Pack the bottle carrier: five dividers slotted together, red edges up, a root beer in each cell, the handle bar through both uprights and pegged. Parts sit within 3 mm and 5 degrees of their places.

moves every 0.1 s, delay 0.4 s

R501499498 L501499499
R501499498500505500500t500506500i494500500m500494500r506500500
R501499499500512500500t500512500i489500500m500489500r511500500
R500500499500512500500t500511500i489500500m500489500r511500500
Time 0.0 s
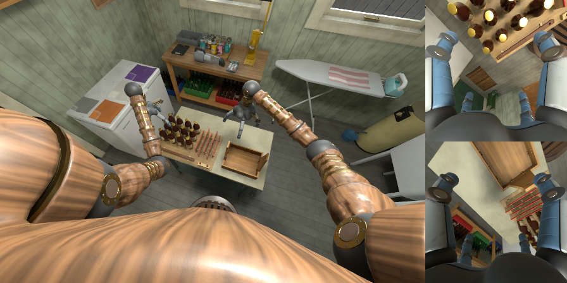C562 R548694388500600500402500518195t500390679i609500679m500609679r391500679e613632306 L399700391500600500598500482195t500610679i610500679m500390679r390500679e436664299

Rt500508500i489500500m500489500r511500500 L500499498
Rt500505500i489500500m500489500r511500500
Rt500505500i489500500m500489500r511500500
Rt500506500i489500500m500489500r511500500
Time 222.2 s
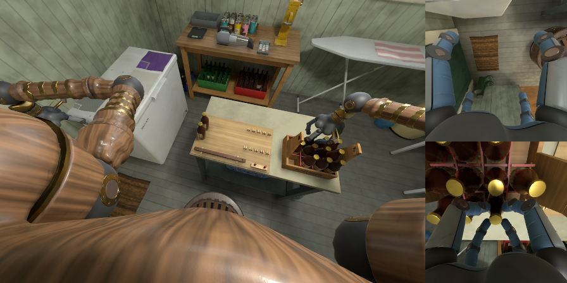C562 R648679354500600500449500586042t500469679i530500679m500531679r469500679e672559264 L316660343500600499589500546195t500610679i610500679m500390679r390500679e418599358

R489450502497500501500
R482454505497500502500
R469467509497500502500e492485520
R458481512497500502500e490491529
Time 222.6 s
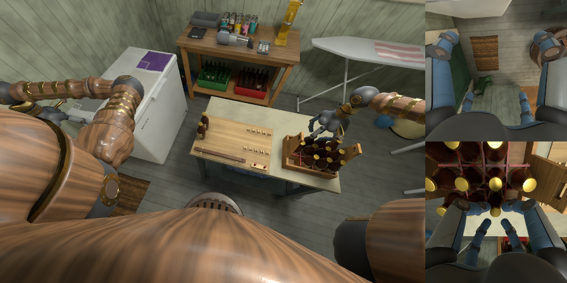C562 R647666354500600500449500586042t500469679i530500679m500531679r469500679e672548262 L316660343500600499589500546195t500610679i610500679m500390679r390500679e418599358

R452493513497500501500e489500534
R450500513497500501500e487505538
R450503513498500502500e486505537
R451503513498500502500e484507538
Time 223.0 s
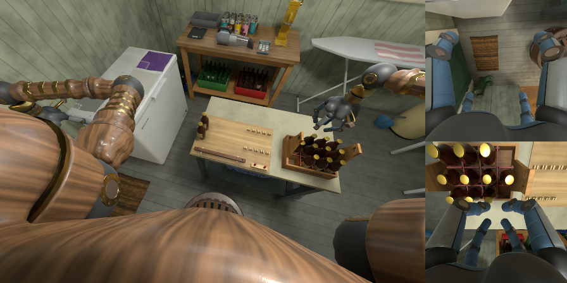C562 R637649357498600496449503586042t500469679i530500679m500531679r469500679e669540269 L316660343500600499589500546195t500610679i610500679m500390679r390500679e418599358

R451503513498500502500e483511538
R450504513498500502500e481511538
R450505513498500501500e479510538
R451506513498500501500e476511539
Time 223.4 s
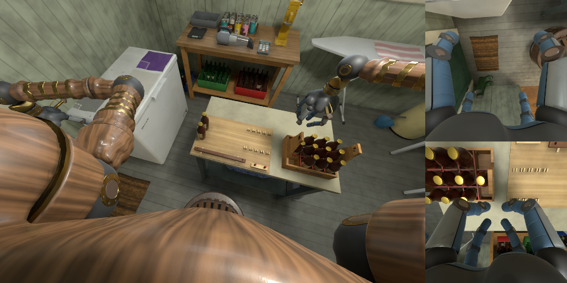C562 R615649363497600492449505586042t500469679i530500679m500531679r469500679e663542284 L316660343500600499589500546195t500610679i610500679m500390679r390500679e418599357

R451506513498500502500e475512537
R451506513e474513535
R451505512499500502500e472512534
R452505512498500502500
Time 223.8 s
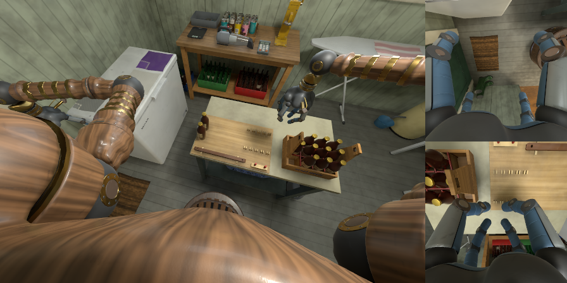C562 R592652369495599488449508585042t500469679i530500679m500531679r469500679e653545300 L316660343500600499589500546195t500610679i610500679m500390679r390500679e418599357

R452505512
R451505513499500501500e465513532
R452506513498500501500e464512530
R452506512498500502500e463514528
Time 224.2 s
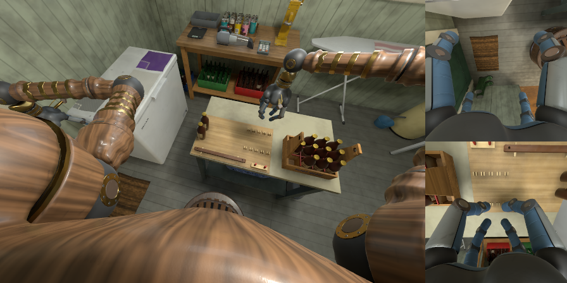C562 R570654374493599485449510585042t500469679i530500679m500531679r469500679e641550315 L316660343500600499589500546195t500610679i610500679m500390679r390500679e419599357

R451506512499500502500e463515525
R452505513499500502500e459514525
R452505513499500501500
R451506512499500501500
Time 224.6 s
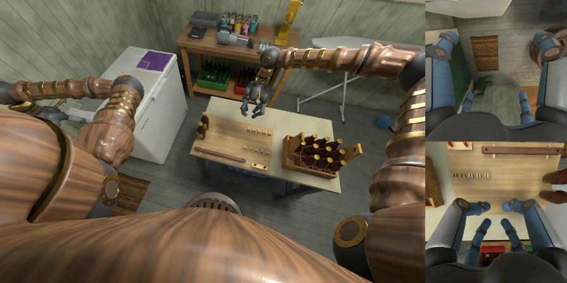C562 R548657380492598481449512585042t500469679i530500679m500531679r469500679e626556328 L316661343500600499589500546195t500610679i610500679m500390679r390500679e419599357

R451505512499500502500e453515520
R452505512499500502500e452512517
R452505513499500502500e450516515
R452506512499500502500e449518512
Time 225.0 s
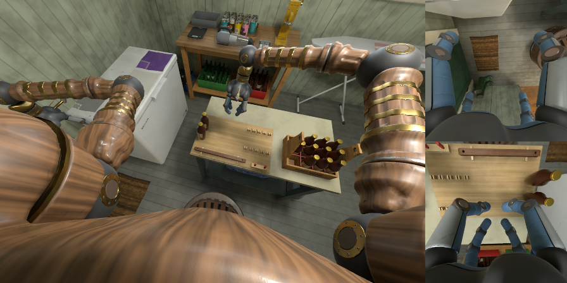C562 R526660386490597478448514584042t500469679i530500679m500531679r469500679e607561338 L317660343500600499589500546195t500610679i610500679m500390679r390500679e419599357

R455511509499501501500e449518509
R460515506499501501500e453517505
R475518501
R490517497
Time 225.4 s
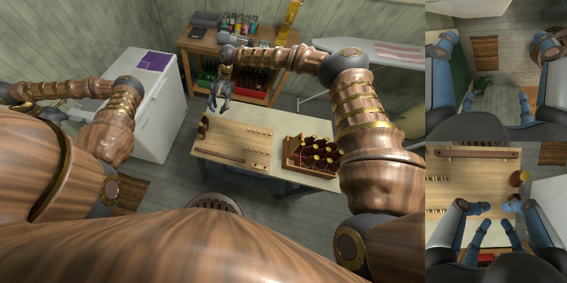C562 R504662392488596475448516584042t500469679i530500679m500531679r469500679e586567344 L317660343500600499589500546195t500610679i610500679m500390679r390500679e419599357

R499509497
R502502497
R502499498
hold
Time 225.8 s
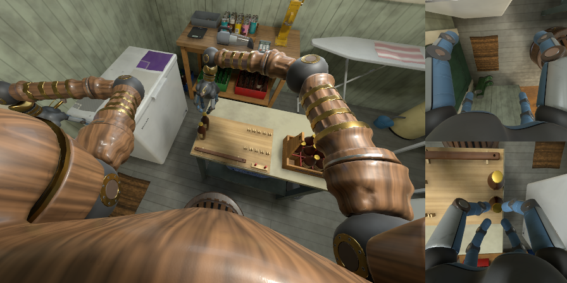C562 R490669394488595472448518584042t500469679i530500679m500531679r469500679e573572345 L317661343500600499589500546195t500610679i610500679m500390679r390500679e420599357

R500501498t500504500i498500500m500497500r503500500
R499511495t500506500i496500500m500495500r506500500
R499520492t500506500m500494500
R499517493t500506500i495500501m500494500r506500500
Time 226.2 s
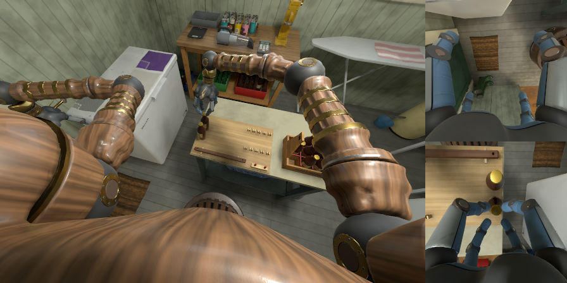C562 R489671394487595473448517584042t500469679i530500679m500531679r469500679e573574345 L317660343500600499589500546195t500610679i610500679m500390679r390500679e419599357

R500509496501500501500t500506499i495500500m500494499r506500499
Rt500506500i495500500m500494500r506500500
Rt500503500i494500500m500497500r501500500
Rt500500499i495500500m500500499
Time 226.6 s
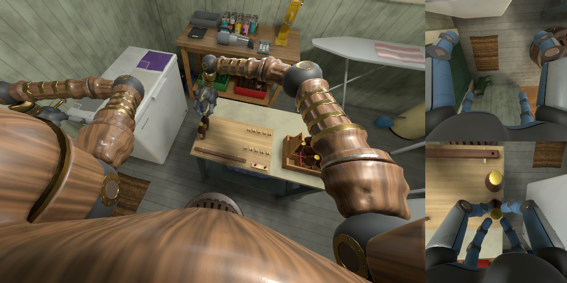C562 R488677392487595473448517584031t500475679i527500679m500526679r474500679e572578344 L317660343500600499589500546195t500610679i610500679m500390679r390500679e420599357

Rt500506497i493500497m500492496r508500496
Rt500516492i482500489m500478488r522500488
Rt500521489i474500483m500471483r530500482
Rr528500483
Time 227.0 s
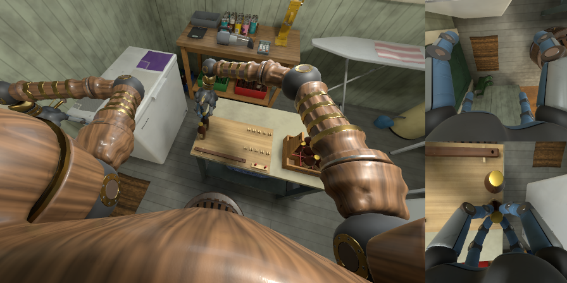C562 R488679392486596474448516584024t500479680i522500680m500523680r477500680e573579344 L317660343500600499589500546195t500610679i610500679m500390679r390500679e419599357

Rt500521487i472499481m500469481r531500480
Rt500523486i469499479m499466478r534500478
R500497499t500525484i466500476m499463475r537500475
R500487498e495493502
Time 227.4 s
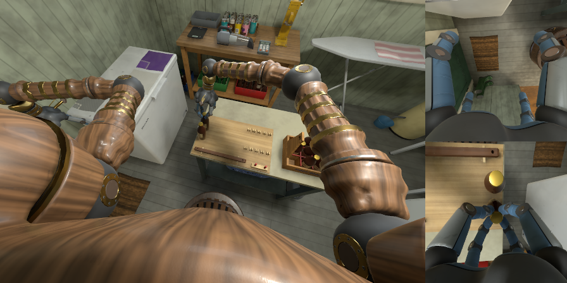C562 R488679392487596474448516584021t500481679i520500679m500521679r479500679e573579344 L317660343500600499589500546195t500610679i610500679m500390679r390500679e420599357

R504476498500499500500r536499475e501486502
R516468497500497500500i466500476e514482500
R530465495500495500500e525482499
R542474494501494500500e535485495
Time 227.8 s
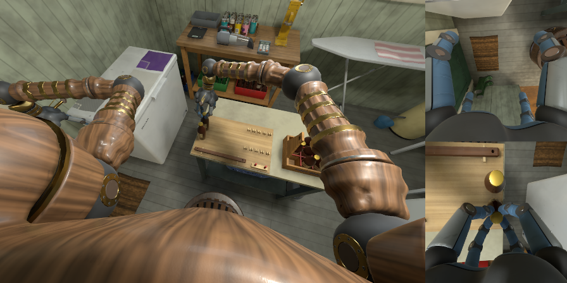C562 R488679391487596474448516584020t500481679i520500678m500521679r480500679e573577344 L317660343500600499589500546195t500610679i610500679m500390679r390500679e419599357

R549486492501493500500e537490493
R552492491500492500500e535492492
R551492491500492500500e535495490
R551492492500492500500e535495488
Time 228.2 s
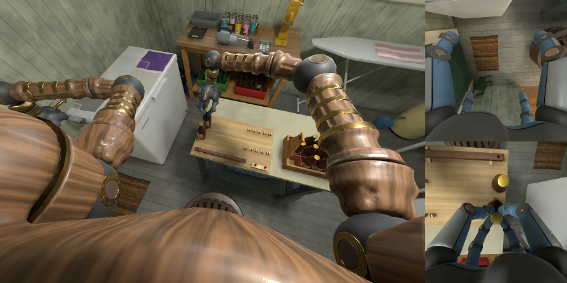C562 R495667391488596474445515582020t500482679i520500678m501521679r480500679e581570344 L317661343500600499589500546195t500610679i610500679m500390679r390500679e420599357

R551492492500491500500e533493487
R551492491500491499500e530494487
R551491491500492499500e530492486
R551492492500492500500e529493485
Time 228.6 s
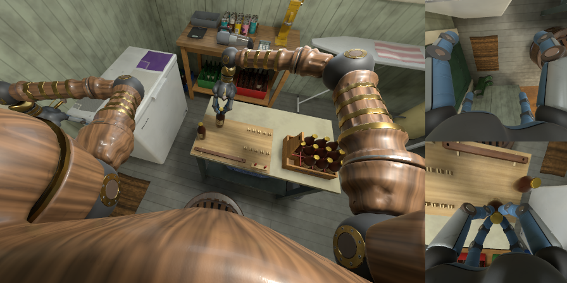C562 R516663388491596475436513575020t500482678i520500678m500521679r480500679e600565340 L317661343500600499589500546195t500610679i610500679m500390679r390500679e419599357

R551492492500492500500e528496484
R551492492500492499500m497463475e526493483
R551493491500492499500e524492483
R551492491500492499500e525493481
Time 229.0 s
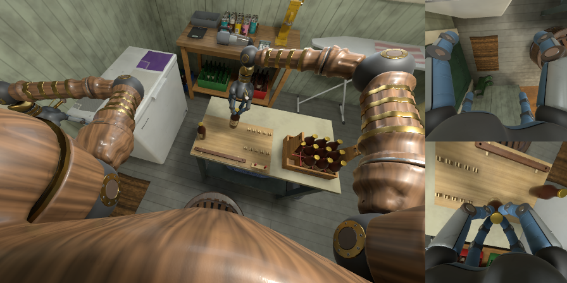C562 R542660384495597475425513565020t500482678i520500678m500521679r480500679e620560331 L317660343500600499589500546195t500610679i610500679m500390679r390500679e419599357

R551491492500492499500e524493480
R552492492500492500500e522495481
R551493491500492500500e520496482
R551491492500492499500e519494481
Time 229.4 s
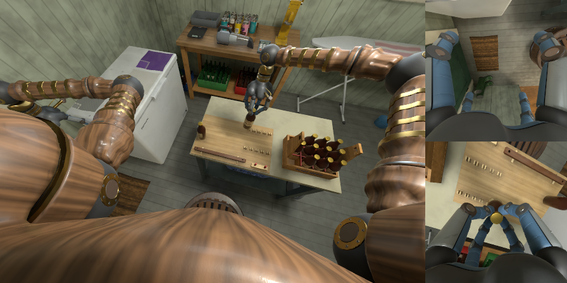C562 R564656381498597475418512556020t500482678i520500678m500521679r480500679e633555322 L316659343500600499589500546195t500610679i610500679m500390679r390500679e419598357

R551493491500492499500e517495482
R550492491500492499500e516496482
R550492491500492499500e515496482
R551492492500492499500e514496482
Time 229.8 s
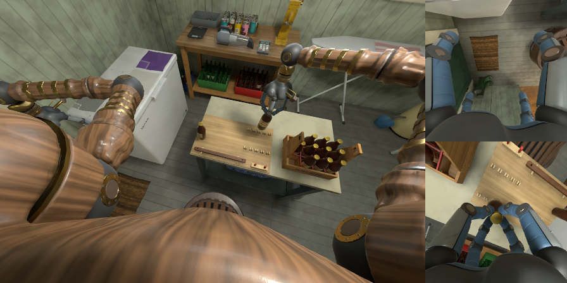C562 R587655379501597476411512545020t500482678i520500678m500521679r480500679e644553312 L316660343500600499589500546195t500610679i610500679m500390679r390500679e418599357

R551492490500492499500e513494482
R548494484500492500500e514493479
R542497476500494500500e516496475
R529503466500497499500e516499474
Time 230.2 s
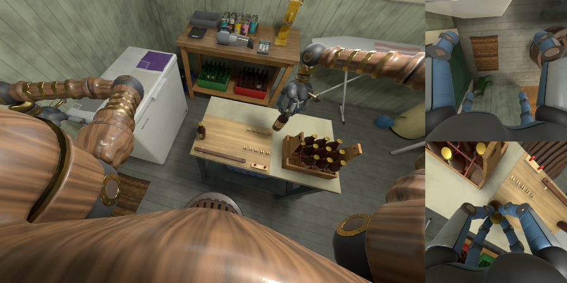C562 R610652376505597476407513533020t500482678i519500678m500521679r480500679e653551302 L316660343500600499589500546195t500610679i610500679m500390679r390500679e418599357

R517509461500498499500e515499473
R507514472e509505484
R502515487e502509498
R499509497
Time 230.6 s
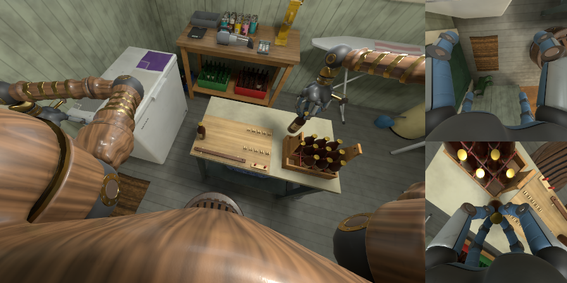C562 R629651368507597477404513524020t500482678i519500678m500521679r480500679e661548289 L316660343500600499589500546195t500610679i610500679m500390679r390500679e418599357

hold
hold
hold
hold
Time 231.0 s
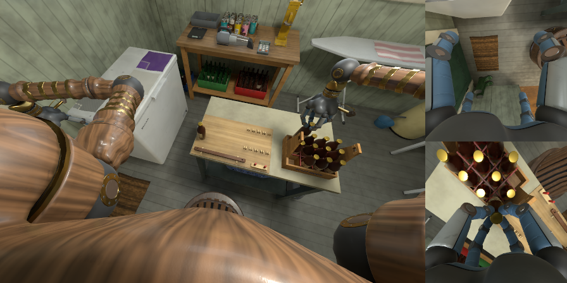C562 R633657359508597477403513522020t500482678i519500678m500521679r480500679e663549285 L316660343500600499589500546195t500610679i610500679m500390679r390500679e418599358

hold
hold
R500498499
hold
